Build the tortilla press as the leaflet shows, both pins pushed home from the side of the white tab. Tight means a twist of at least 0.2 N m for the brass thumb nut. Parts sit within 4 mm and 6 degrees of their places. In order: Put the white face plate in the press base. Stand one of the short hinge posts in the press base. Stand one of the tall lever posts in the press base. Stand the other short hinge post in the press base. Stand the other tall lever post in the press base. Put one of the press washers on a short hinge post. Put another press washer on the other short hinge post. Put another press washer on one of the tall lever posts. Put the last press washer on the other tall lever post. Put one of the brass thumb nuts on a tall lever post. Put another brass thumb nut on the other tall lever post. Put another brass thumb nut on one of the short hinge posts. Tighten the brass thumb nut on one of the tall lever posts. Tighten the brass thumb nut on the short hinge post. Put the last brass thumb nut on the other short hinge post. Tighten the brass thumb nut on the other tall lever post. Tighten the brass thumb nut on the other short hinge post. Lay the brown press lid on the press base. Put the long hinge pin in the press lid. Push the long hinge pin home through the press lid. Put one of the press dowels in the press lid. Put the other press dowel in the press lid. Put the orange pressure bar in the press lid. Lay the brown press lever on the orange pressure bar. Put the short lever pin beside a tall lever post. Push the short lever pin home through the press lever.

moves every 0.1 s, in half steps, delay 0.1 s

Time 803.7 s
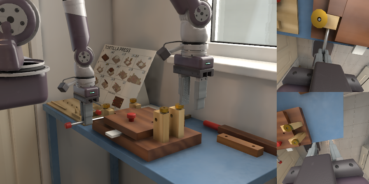C514 R538560442500600501558501419042e491454428 L460594503500600500558499419009e440470500

L506498507
L506498507
L506498507
L506498507
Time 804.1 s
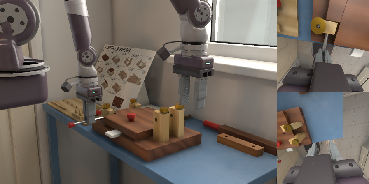C514 R538560442500600501558501419042e491454428 L462594505500600500558500419009e441470501

L508498507
L508498507
L507496505
hold
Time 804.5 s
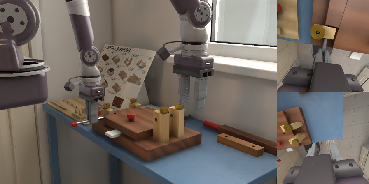C514 R538560442500600501558501419042e491454428 L464594506500600500558499419009e441471502

hold
hold
L504500506
L515498512
L521498517
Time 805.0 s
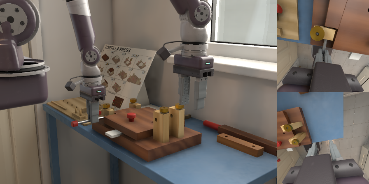C514 R538560442500600501558501419042e491454428 L464594507500600500558499419009e441471502

L525498518
L521498517
L516496513
L508496507
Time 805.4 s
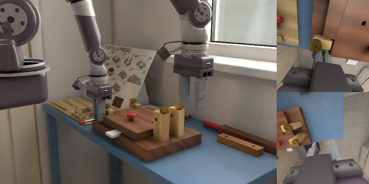C514 R538560442500600501558501419042e490454428 L470594511500600499558499419009e443473505

L501498503500500500510
L498500499500500500507
L498496499
L497480501
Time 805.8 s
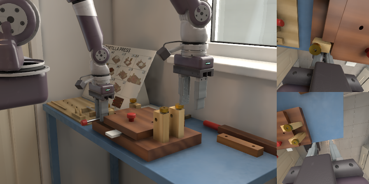C514 R538560442500600501558501419042e490454428 L471594511500600500558500419016e443473505

L493466497500500500496
L467470479
L442480460500500500497
L429490451
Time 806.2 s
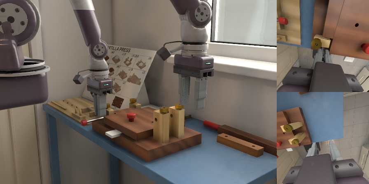C514 R538560442500600501558501419042e491454428 L467588508500600500558500419008e439466502

L424498447
L434510455
L448520467
L473528485
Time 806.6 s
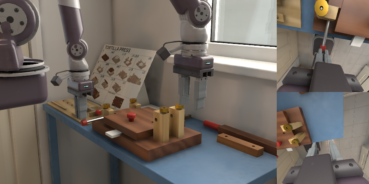C514 R538560442500600501558501419042e491454428 L452589498501600500558500419008e436465496

L503528503498500499503
L519518516498500499503
L526504521500500500496
L532498523
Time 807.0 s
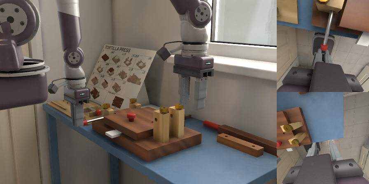C514 R538560442500600501558501419042e491454428 L453594499500600499558499419004e439469498

L530498522
L528498522
L523498518
L513498511
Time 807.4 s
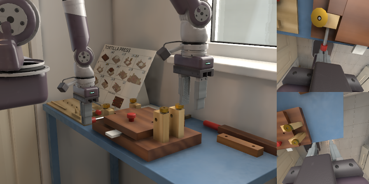C514 R538560442500600501558501419042e491454428 L460594504500600499559499419004e440470501

hold
L498498499
hold
hold
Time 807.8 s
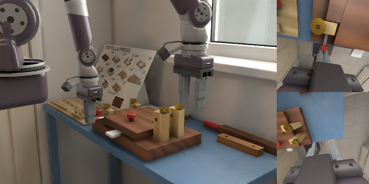C514 R538560442500600501558501419042e491454428 L461594505500600500559499419004e441470501

L500498504
L506498507
L508498507
L508498507
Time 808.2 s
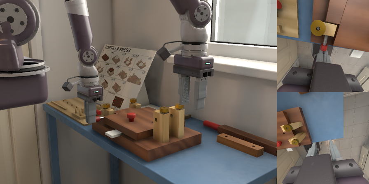C514 R538560442500600501558501419042e491454428 L462594505500600500558499419004e441470502

L508498507
L506498507
L506500507
L507500505
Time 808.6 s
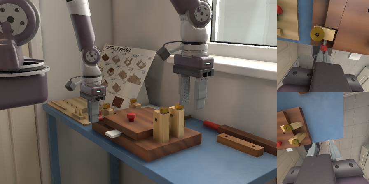C514 R538560442500600501558501419042e491454428 L464593507500600500558499419004e441471503

L508498507
L508498507
L506498507
L506498507
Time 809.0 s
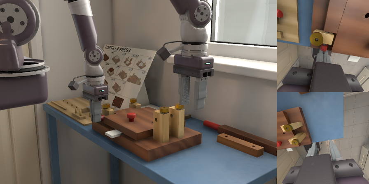C514 R538560442500600501558501419042e491454428 L466594508500600499558499419004e442472503

L508498507
L508498507
L506498507
L507498505
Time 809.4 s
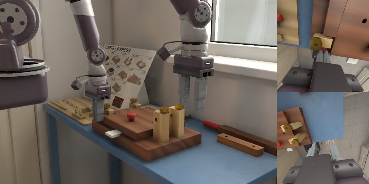C514 R538560442500600501558501419042e491454428 L468593510500600499558499419004e442472504

hold
hold
hold
L502488501
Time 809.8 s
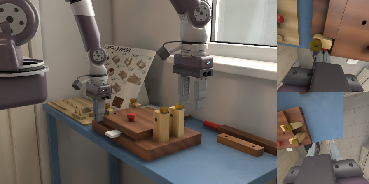C514 R538560442500600501558501419042e491454428 L469593510500600499558500419004e443472504

L498476499
L491462501
L479458509501496498505
L467474534500484500500
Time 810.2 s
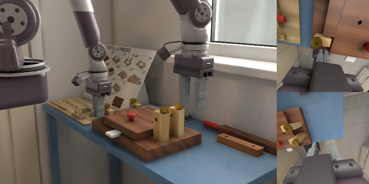C514 R538560442500600501558501419042e491454428 L468588510500600500559499419005e439466504

L458492563500474500506
L450500584500466500500
L443500596499460502506
L443500598501460503500
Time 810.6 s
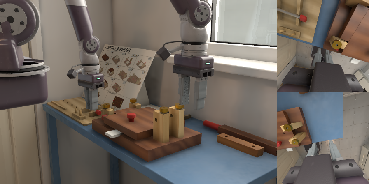C514 R538560442500600501558501419042e491454428 L458586525501600499575499434021e433464516

L443502596504462501503
L451508582502466501500
L463516563502474501500
L479522537502486501500
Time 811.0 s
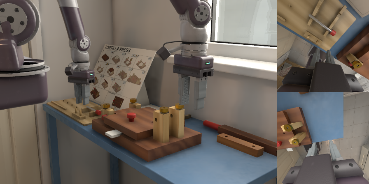C514 R538560442500600501558501419042e491454428 L447587544501600499590499456023e426466529

L490522513502494501500
L497514501
L498504499
hold
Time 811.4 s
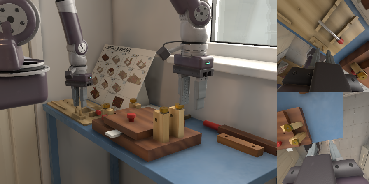C514 R538560442500600501558501419042e490454428 L446591547500600499592500460023e427469531

hold
L498514499
L497528501502500501500
L497534501
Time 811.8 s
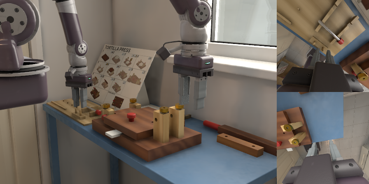C514 R538560442500600501558501419042e490454428 L445594547500600500592500460023e428472531

L498530499
R498498499 L498518499
hold
hold
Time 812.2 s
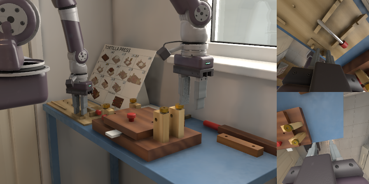C514 R538560442500600501558501419042e490454428 L445599547500600500592501460023e429476533

hold
L498498499500500500476
hold
hold
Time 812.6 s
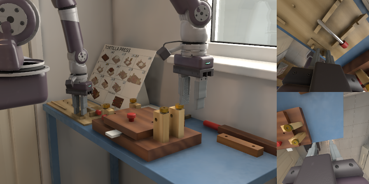C514 R538560442500600501558501419042e491454428 L445599547500600500592501460007e429476532

hold
hold
hold
L498484499
L498468499
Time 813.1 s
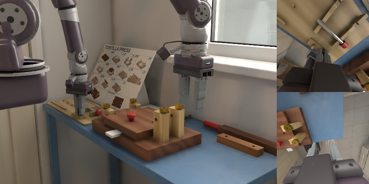C514 R538560442500600501558501419042e491454428 L445598547500600501592500460007e429475532

L498454499
L500440500
L501420498
L507406492500502500500
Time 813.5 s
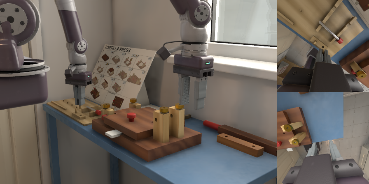C514 R538560442500600501558501419042e491454428 L446584547500600501592500460007e424463528

L536418469499508502500
L567438443497516501500
L588468427498520499500
L598490420498522499500
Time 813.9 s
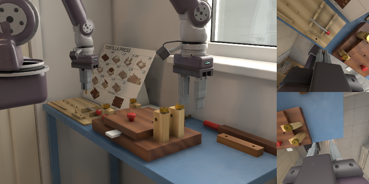C514 R538560442500600501558501419042e491454428 L458571537500600501587501451007e427455517

L599498416498522499500
L600500414499522497500
L598500414499522497500
L600498414499522497500
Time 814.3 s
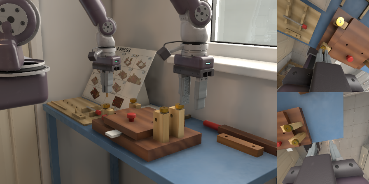C514 R538560442500600501558501419042e490454428 L481571519499600501578501437007e438460506

L599498416499522497500
L599500416499522497500
L599502416499524497500
L594504419499522497500
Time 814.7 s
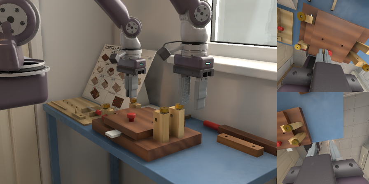C514 R538560442500600501558501419042e490454428 L503571500500600501566501424007e449470495

L574522437499516497500
L549540457499512497500
L525542480
L507534494
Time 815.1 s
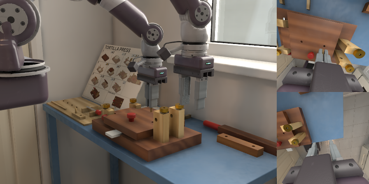C514 R538560442500600501558501419042e490454428 L515578490500600501558501419007e456483490

L498520499
hold
hold
hold
hold
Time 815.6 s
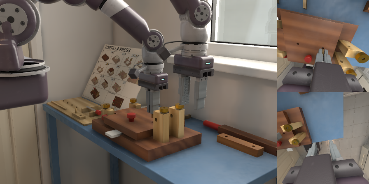C514 R538560442500600501558501419042e490454428 L515580490501600501558500419007e457485490

hold
L497498503
hold
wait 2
L498502499498500499500
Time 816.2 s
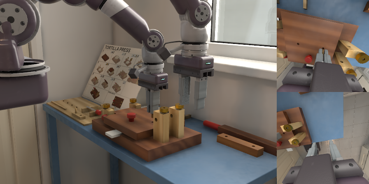C514 R538560442500600501558501419042e490454428 L515580491501600501558500419007e457485490

L498506499
L498508499
L496508499497500501500
L496508499
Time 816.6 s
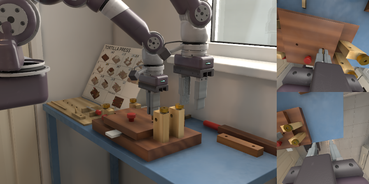C514 R538560442500600501558501419042e490454428 L515582490500600499558499419007e457487490

L498510499
L498510499
L497508501
L497510501
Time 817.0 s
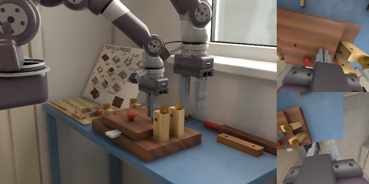C514 R538560442500600501558501419042e490454428 L515585490500600499558499419007e458489491

L498510499
L496510499
L496510499
L497508501
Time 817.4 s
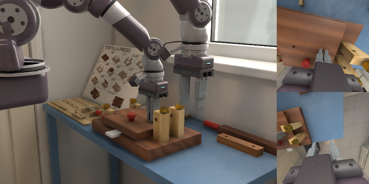C514 R538560442500600501558501419042e490454428 L515587490500600499558499419007e458491490

L497498501
hold
hold
hold
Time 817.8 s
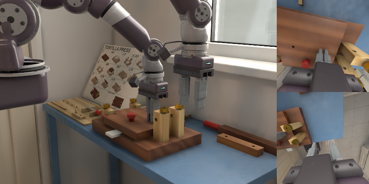C514 R538560442500600501558501419042e490454428 L515587490500600499558499419007e458491491

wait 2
L498498499500500500511
hold
L497498501
L497488501
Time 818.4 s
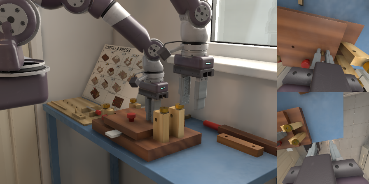C514 R538560442500600501558501419042e490454428 L515587490500600499558499419018e458491491

L497474501
L495456502500498500500
L489446506
L465454529500492500500
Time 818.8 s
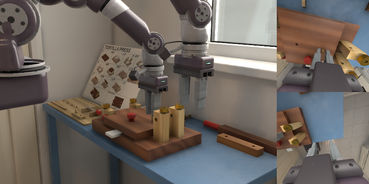C514 R538560442500600501558501419042e490454428 L514579491500600499559499419018e456484491

L433474556500482500503
L411488575500476500500
L403494583500474500500
L401498584501474503500
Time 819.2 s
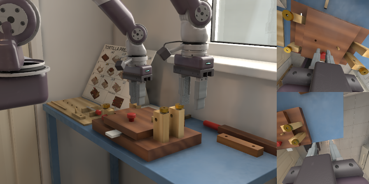C514 R538560442500600501558501419042e490454428 L497576506501600499572498430021e447470499

L399500583501474503500
L399500583501474503500
L398498585501474503500
L398498587501474503500
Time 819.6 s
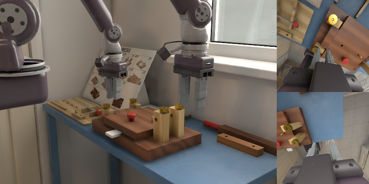C514 R538560442500600501558501419042e491454428 L476576524501600499584499446021e437462510

L400500586501474503503
L401500584501474503500
L400500586502474501500
L400504586502474501500
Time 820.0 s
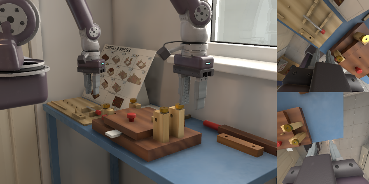C514 R538560442500600501558501419042e491454428 L454576542501600499593499463024e426458522

L404514581501474503500
L427538560501480503500
L463564529
L486566509502496501500
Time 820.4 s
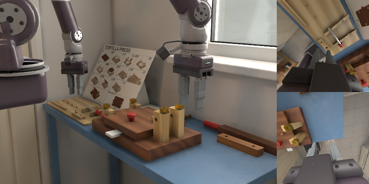C514 R538560442500600501558501419042e491454428 L439584555501600499597499476024e420464534

L496548500502498501500
L498524499
hold
hold
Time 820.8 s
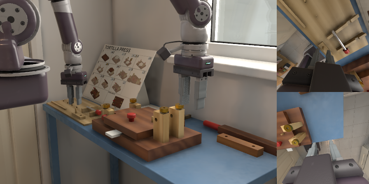C514 R538560442500600501558501419042e490454428 L439591555500600499597500477024e422469536

hold
hold
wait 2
L501500498
hold
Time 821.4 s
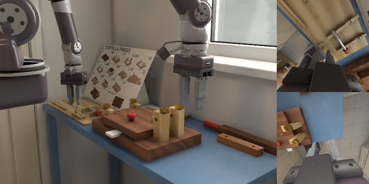C514 R538560442500600501558501419042e491454428 L439591555500600500597500477024e422469536

hold
L498514499
L499528502502502501500
L499534502
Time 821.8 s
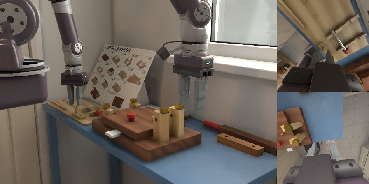C514 R538560442500600501558501419042e491454428 L439594555500600500597500477024e423472537

L498532499
L498518499
L498504499
hold
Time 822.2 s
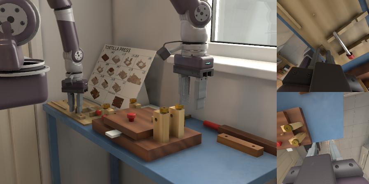C514 R538560442500600501558501419042e491454428 L439599555499600500597501476024e424476538

hold
hold
L500498500500500500476
hold
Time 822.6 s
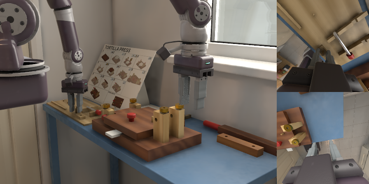C514 R538560442500600501558501419042e491454428 L439599555500600500597500476023e424476538

L498498499
hold
hold
hold
L498484499
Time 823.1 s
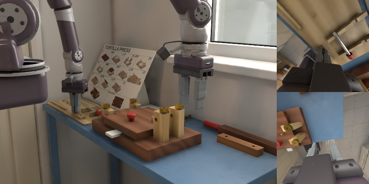C514 R538560442500600501558501419042e491454428 L439599555500600500597501476007e424476538

L498468499
L498452499
L501440496
L517428485500506500500
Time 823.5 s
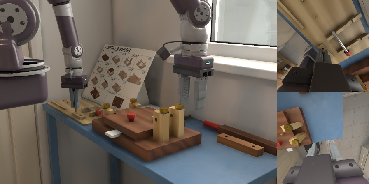C514 R538560442500600501558501419042e491454428 L440591555500600501597500476007e422468535

L538428470498514499500
L570452448497524501500
L594478429497532501500
L604492420498536499500
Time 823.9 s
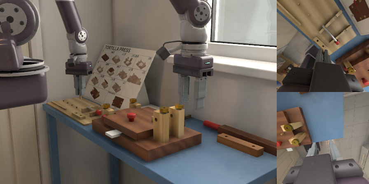C514 R538560442500600501558500419042e491454428 L451579547499600501593501463007e427461524

L605496418499536497500
L605496418499536497500
L602494420499536497500
L605496418499536497500
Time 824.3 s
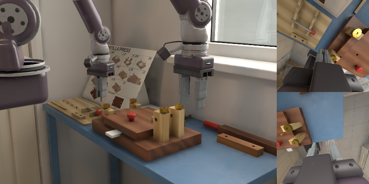C514 R538560442500600501558501419042e490454428 L474578530499600501580501440007e439465512

L602496420499536497500
L592498429497532497500
L574504441497526497500
L547514462499516497500
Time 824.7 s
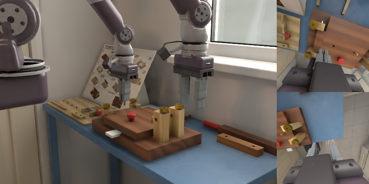C514 R538560442500600501558501419042e490454428 L496577514500600500562500422007e448472503

L519522484501508498500
L504516495
hold
L498500499498500499500
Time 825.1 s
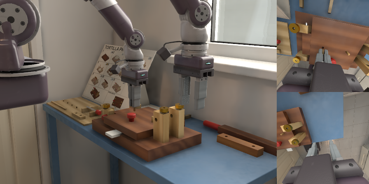C514 R538560442500600501558501419042e490454428 L500581510501600500558500418007e450475502

hold
hold
hold
L497502501
L499508504
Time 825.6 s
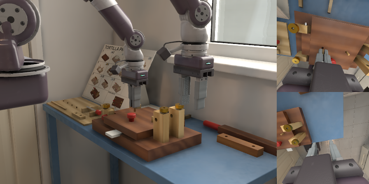C514 R538560442500600501558501419042e490454428 L500581510501600500558499418007e451476502

L499510504500498500500
L499508504
L497508501
L496510500
